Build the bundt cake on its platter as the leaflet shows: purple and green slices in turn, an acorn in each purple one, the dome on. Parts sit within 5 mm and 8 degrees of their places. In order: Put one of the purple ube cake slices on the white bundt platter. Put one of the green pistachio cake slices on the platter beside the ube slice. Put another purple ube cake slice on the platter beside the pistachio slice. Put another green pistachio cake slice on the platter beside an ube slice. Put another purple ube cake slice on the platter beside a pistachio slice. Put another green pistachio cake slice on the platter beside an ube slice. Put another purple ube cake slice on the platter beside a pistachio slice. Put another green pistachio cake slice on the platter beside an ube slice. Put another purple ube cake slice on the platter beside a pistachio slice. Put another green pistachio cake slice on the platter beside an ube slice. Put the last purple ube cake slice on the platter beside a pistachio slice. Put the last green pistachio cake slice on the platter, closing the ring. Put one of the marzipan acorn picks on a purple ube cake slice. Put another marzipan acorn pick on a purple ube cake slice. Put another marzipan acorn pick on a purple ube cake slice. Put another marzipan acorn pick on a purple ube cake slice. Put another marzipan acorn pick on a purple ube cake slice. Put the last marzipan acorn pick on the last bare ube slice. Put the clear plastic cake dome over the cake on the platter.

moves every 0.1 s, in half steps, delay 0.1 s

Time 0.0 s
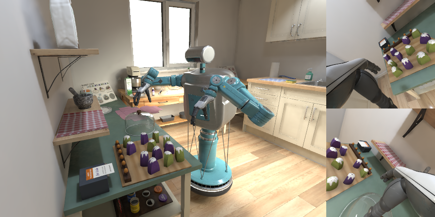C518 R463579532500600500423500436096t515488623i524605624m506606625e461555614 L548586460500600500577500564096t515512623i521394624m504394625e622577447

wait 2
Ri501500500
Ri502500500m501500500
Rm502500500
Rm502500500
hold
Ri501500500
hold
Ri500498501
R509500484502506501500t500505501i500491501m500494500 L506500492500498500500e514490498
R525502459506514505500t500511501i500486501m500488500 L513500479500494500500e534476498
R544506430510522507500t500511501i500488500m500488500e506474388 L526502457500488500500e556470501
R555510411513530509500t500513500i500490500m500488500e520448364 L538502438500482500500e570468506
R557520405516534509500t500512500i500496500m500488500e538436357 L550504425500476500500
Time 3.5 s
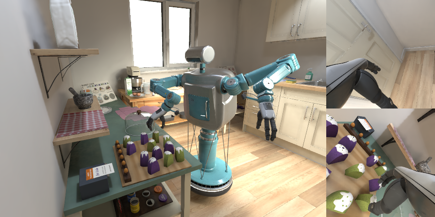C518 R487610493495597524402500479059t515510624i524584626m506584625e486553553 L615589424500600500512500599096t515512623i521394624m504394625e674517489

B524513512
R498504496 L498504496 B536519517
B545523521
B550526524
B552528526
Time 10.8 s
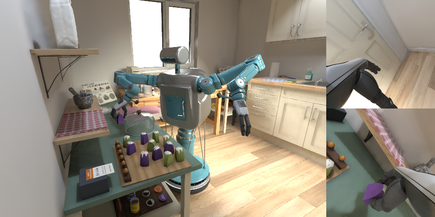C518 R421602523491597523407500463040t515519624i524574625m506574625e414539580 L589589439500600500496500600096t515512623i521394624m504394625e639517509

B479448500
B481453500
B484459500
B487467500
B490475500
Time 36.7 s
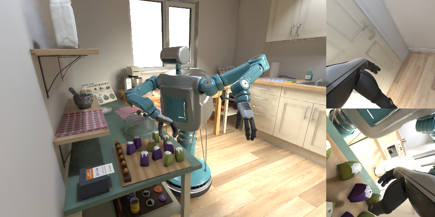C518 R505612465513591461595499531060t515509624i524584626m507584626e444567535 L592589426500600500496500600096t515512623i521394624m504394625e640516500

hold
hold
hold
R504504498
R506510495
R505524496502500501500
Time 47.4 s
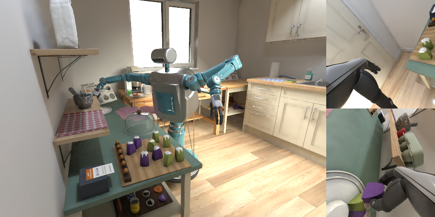C518 R324606657460592505488500401040t516519624i524574625m506573625e411551694 L572589470500600500496500600096t515512623i521394624m504394625e620516543

hold
hold
R502514501499498504500
R502534501498496506500
R500552503498496503500
R500562503
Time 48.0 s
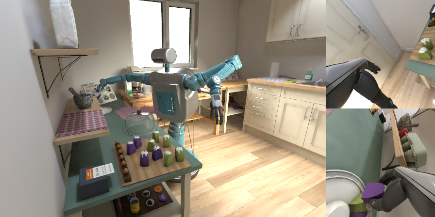C518 R324610656458591504490499401040t516519624i524574625m506573625e411551694 L572589470500600500496500600096t515512623i521394624m504394625e620516543

R499566504
R498562506t499510498
R498544503
R499528502t500507499i500496500m500497500
R500514500t501502500i500499500m500499500
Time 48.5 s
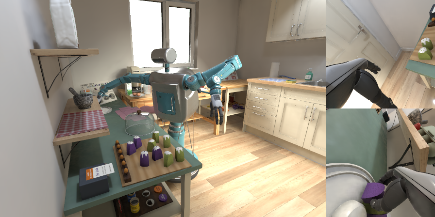C518 R323626657458590503491498400040t515519624i524574625m506573625e407554689 L572589470500600500496500600096t515512623i521394624m504394625e620516543

R500506500t501499500i500501500m500501500
Rt501499500i500501500
Rt500498500i500502500m500502500
Rt500498500i500502500m500502500
Rt500495500i500506500m500507500
Rt500494500
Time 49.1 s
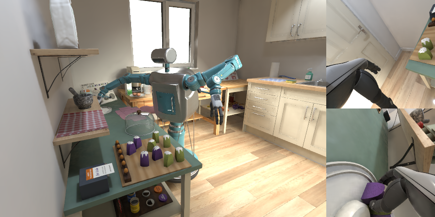C518 R323627657458590503491499400046t515516624i524577626m507576626e407554689 L572589470500600500496500600096t515512623i521394624m504394625e620516543

Rt500496500
R500496500i500501500
R500478500t500497501i500503500m500502500
R506458502
R528442508501506498500t500499500i500502500
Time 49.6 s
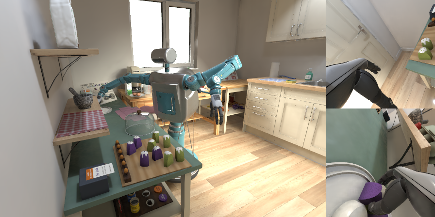C518 R323624657458590503491499400058t515510625i524583626m507583626e407554690 L572589470500600500496500600096t515512623i521394624m504394625e620516543

R553438512501512498500
R575456503500518500500
R582480486500522500500
R565494468500520500500
R542500464498514499500
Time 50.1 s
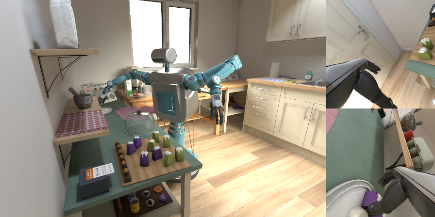C518 R340613657458590510476500403059t515510624i524584626m507584626e422545703 L572589470500600500496500600096t515512623i521394624m504394625e620516543

R521502475
hold
hold
hold
B501502500
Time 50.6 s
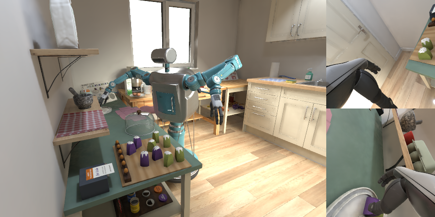C518 R344613653459591511472499404059t515510624i524584626m507584626e424540704 L572589470500600500496500600096t515512623i521394624m504394625e620516543

B503508499
B506515498
B509523497
B513530496
B516537495
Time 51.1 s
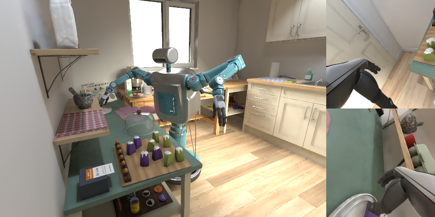C518 R349614645459591511471499404059t515510624i524584626m507584626e430540695 L575589460500600500497500600096t515512623i521394624m504394625e625516533

B518543494
B520549494
B522553493
B523557493
B525560492
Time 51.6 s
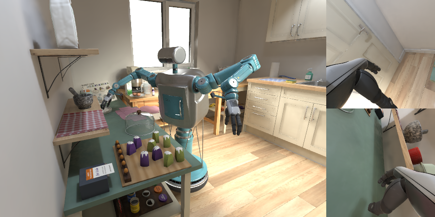C518 R363614623460591512469499405059t515510624i524584626m507584626e445540670 L585589432500600500500500600096t515512623i521394624m504394625e636516504

B526561492
B526562492
B526563492
B526562491
B525560492
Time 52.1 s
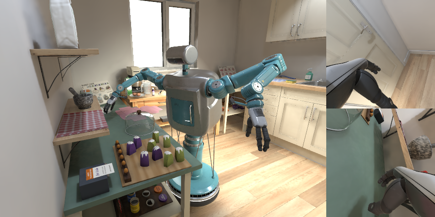C518 R378613597460591514466499406059t515510624i524584626m507584626e460540645 L594589400500600500502500600096t515512623i521394624m504394625e646516474

B524557493
B522554493
B520549493
B518544494
B516538495
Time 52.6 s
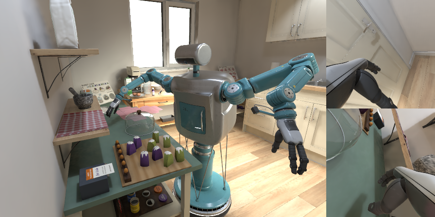C518 R392613572460591515463499407059t515510624i524584626m507584626e475540617 L603589368500600500505500600096t515512623i521394624m504394625e657516440

B513531496
B510524497
B507517498
B504509499
hold
